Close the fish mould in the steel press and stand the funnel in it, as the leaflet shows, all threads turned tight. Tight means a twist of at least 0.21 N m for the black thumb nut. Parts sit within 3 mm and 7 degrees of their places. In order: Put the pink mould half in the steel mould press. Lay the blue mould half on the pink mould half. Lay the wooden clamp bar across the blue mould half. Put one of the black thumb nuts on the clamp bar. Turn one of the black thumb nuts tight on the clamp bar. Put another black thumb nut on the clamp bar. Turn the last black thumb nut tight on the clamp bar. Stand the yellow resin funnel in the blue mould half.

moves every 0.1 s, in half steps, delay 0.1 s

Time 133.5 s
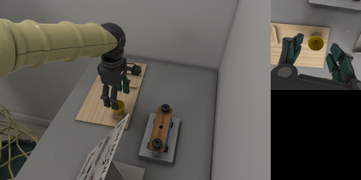C546 R481649387500600500456500410070e420538299

R496528501
R496540501
R498544502
R500536502
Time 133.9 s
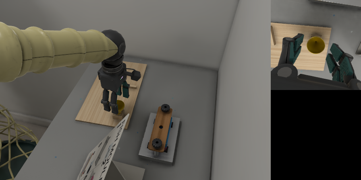C546 R480656387500600500456500410070e421540299

R500522500
R500508500
hold
hold
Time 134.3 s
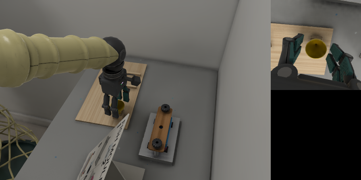C546 R480660388500600500456500410070e423542300

R500500500500500498466
hold
hold
hold
hold
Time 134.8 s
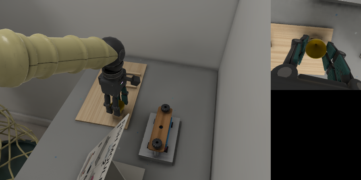C546 R480660387501600500456500410047e423542300

hold
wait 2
R500486500
R500472500
R502456498
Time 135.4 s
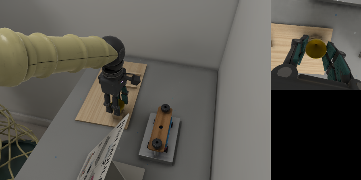C546 R480658387501600500456500410047e423542300

R509448496
R528446483
R550448469
R572454452
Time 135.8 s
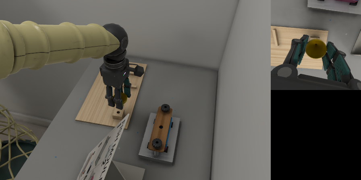C546 R485647385501600500457501410047e420538298

R583460444
R583466444498500500500
R578468449
R567472457
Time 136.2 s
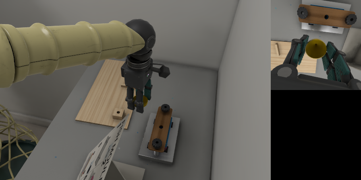C546 R502639373500600500457500410047e419540295

R555480463
R544496471
R532508479
R518514489
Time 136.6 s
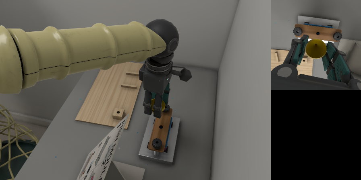C546 R514636365500600500457500410047e421543296

R507514497
hold
hold
hold
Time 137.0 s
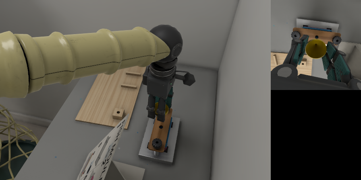C546 R515638364500600500457500410047e423545297

hold
R507508497
R511518494
R509530496
R504536499
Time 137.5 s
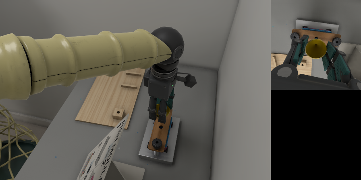C546 R517640364500600500457500410047e423546297

R502532500
R500524502
R500518502
R500518500
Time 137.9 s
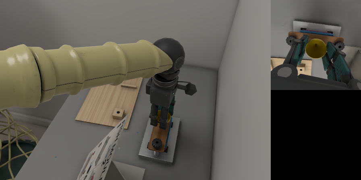C546 R517647363500600500457500410047e425549297

R500516500
R500514500
hold
R498502502
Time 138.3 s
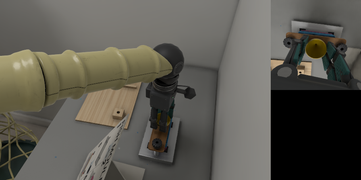C546 R517651363500600500457500410047e426551298

hold
hold
R500502500500500500521
hold
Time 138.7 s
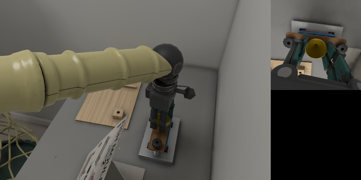C546 R517651363501600500457500410047e426551297

hold
hold
hold
hold
R500486502
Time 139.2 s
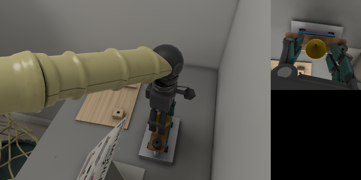C546 R517651363501600500457500410068e426551297

R500470502
R498446500
R498428500
R500418502
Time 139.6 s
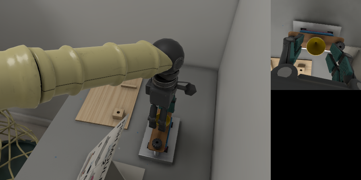C546 R517645363501600500457500410068e424548297

R500424502
R500436500
R500450500500500502500
R500464502
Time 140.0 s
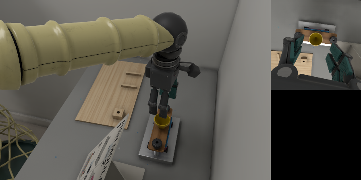C546 R517629363501600500457500410068e421542297

R500480502
R500490502
hold
hold
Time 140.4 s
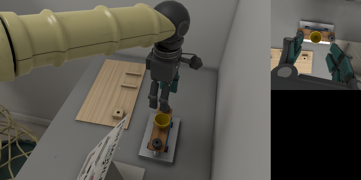C546 R517624364500600500457500410068e420540297

R500500500
hold
hold
hold
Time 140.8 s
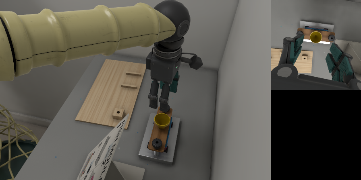C546 R517624363500600500457500410068e420540297

hold
hold
hold
hold
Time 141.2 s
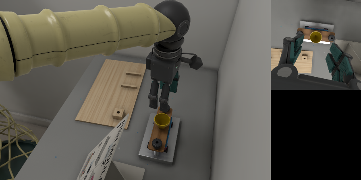C546 R517624363500600500457500410068e420540297

done
